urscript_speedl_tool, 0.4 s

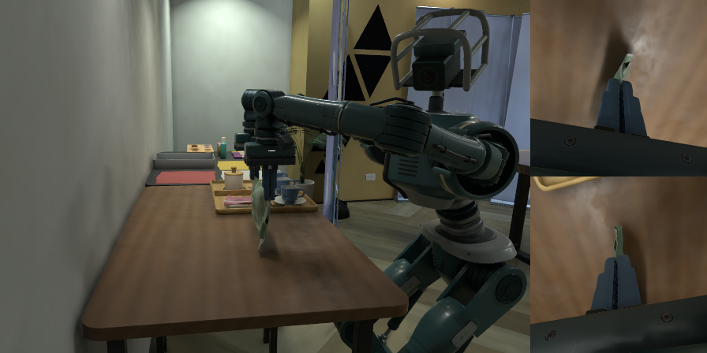R -25 238 1133, 0 100 0, 98 0 18, 2. L 15 238 916, 2 100 0, -98 2 -18, 2. Base. Camera 1185, 0 21 98, 100 -2 0

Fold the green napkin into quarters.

speedl(in_tool([-0.001, -0.001, -0.010, 0.00, 0.00, 0.00]), a=5) # right
rq_move(255) # right
speedl(in_tool([0.001, 0.001, -0.009, 0.00, 0.00, 0.00]), a=5) # left
rq_move(255) # left
set_base([0.000, 0.000, 0.000])
